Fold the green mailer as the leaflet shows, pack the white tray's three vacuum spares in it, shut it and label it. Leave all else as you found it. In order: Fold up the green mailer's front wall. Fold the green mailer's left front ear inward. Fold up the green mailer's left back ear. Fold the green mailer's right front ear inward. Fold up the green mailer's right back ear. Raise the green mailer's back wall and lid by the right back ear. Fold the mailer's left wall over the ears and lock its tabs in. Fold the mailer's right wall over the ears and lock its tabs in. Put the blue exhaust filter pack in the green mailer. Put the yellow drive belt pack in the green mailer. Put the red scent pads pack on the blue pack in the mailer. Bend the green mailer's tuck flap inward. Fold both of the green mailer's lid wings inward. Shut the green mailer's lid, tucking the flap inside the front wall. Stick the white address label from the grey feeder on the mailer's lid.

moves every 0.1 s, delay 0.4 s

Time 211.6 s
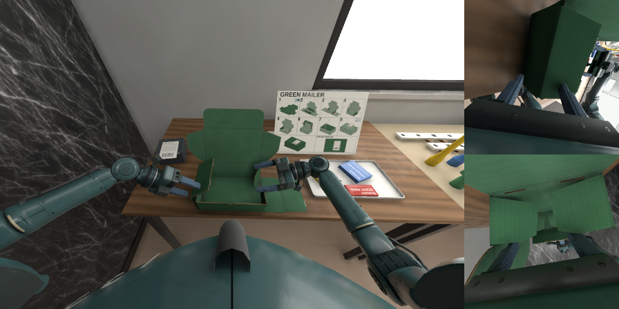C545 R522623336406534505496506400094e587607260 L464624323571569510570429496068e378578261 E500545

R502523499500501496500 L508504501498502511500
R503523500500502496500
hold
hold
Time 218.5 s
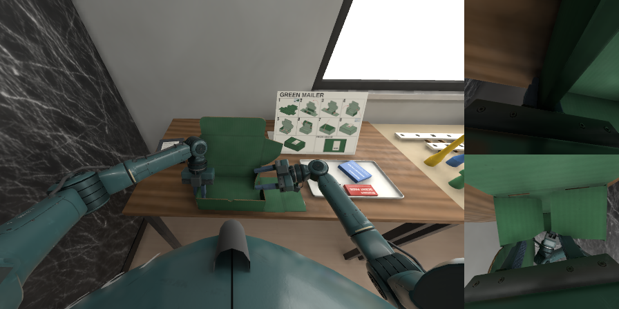C544 R521625337406534509496515401061e586608259 L467640324499592461600499495014e414581296 E500545

hold
L498519491490500501500
hold
hold
hold
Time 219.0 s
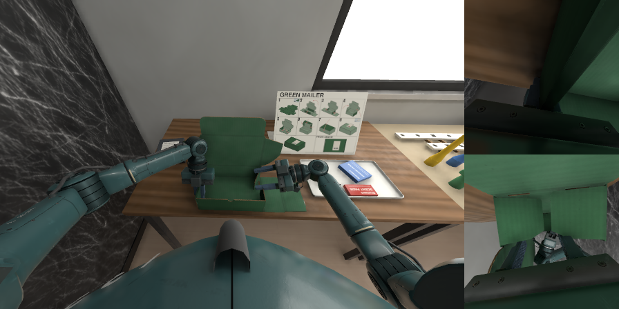C544 R521625337406534509496515401061e586608259 L467640324498592461600500495009e414581296 E500545

hold
hold
hold
L498519491490500501508
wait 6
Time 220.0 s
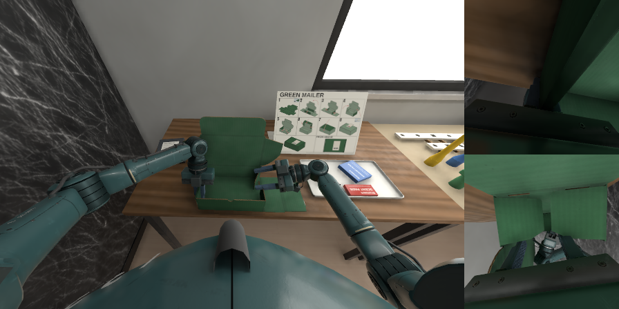C544 R521625337406534509496515401061e586608259 L467640324498592461600500495009e414581296 E500545

L498519491490500500510
L498519491490500500504
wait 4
R503519502497501496500
R503518502496501496500
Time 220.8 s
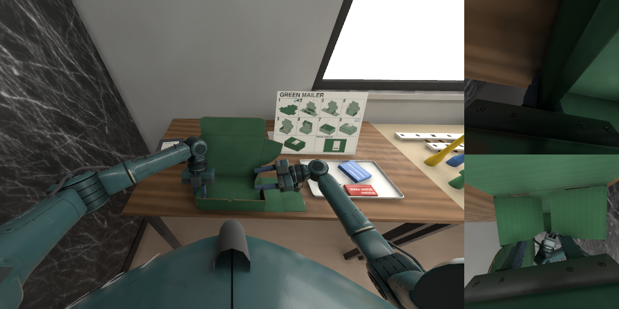C544 R521625337406534509496515401061e586608259 L467640324499592461600499495013e413581296 E500545

R503517502495501496500
R503516501494501497500
R503515501
R503514501494501497500
R503513501494501497500
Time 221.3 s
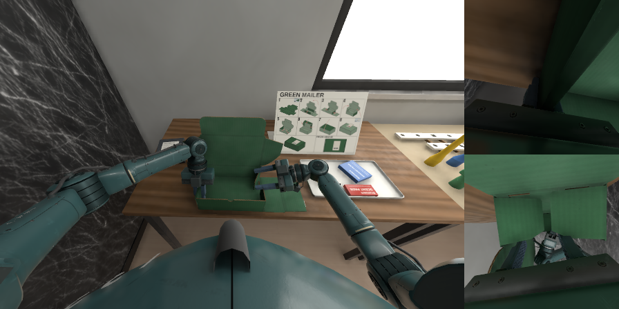C544 R521625337406534509496514401061e587608259 L467640324499592461600499495013e413581296 E500545

R502512501494501497500
hold
hold
hold
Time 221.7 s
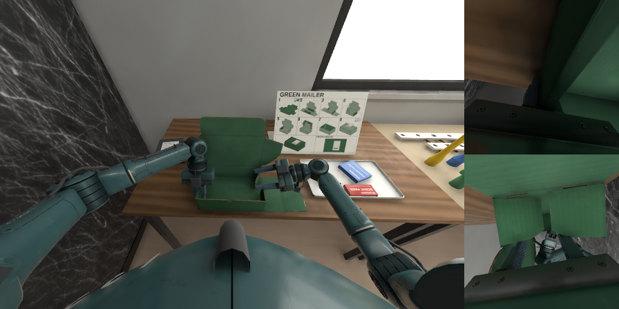C544 R522625337407535508496511401061e587608259 L467640324499592461600499495013e413581295 E500545

R511493500498498496497 L497515491
R521477498501494492487 L497513491
R525475495508488488500 L497513491
R526490492512482483488
R527499491514479481500
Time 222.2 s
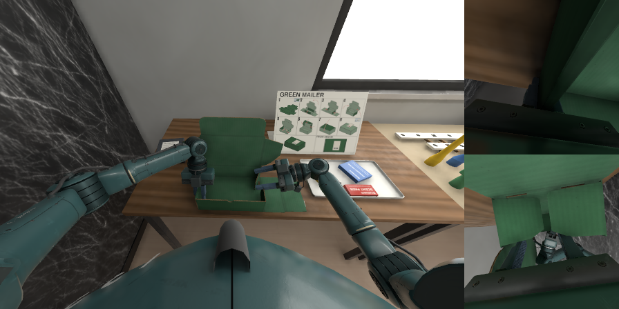C545 R522625336407535508495509401062e587608259 L467640323499592461600499495013e413581295 E500545

R527500491515479481489 L497514492
R527501490515479481500
R527502490515479481491
R527505491515479481500
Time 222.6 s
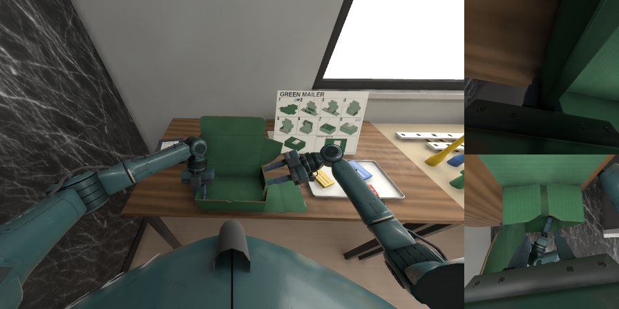C545 R531617333414551497514518403040e595601262 L467639323499591460600499495013e413581295 E500545

R528508491515479481494
R528512490514479481500
R527515490514479481495
R527519491515479481500
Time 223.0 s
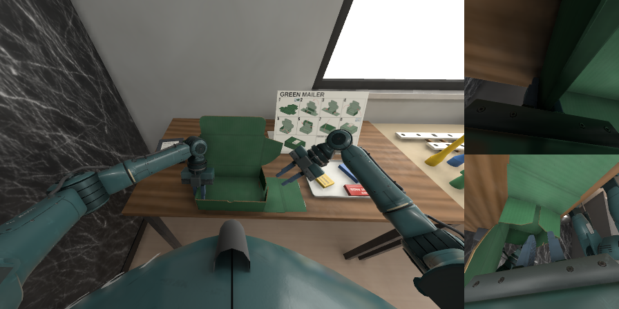C545 R543617328435575488549529418020e603593266 L467639322499591459600499495013e413581295 E500545

R528522490515479481500
R528523490515479481500
R527522491514479481492
R526524492514481483500
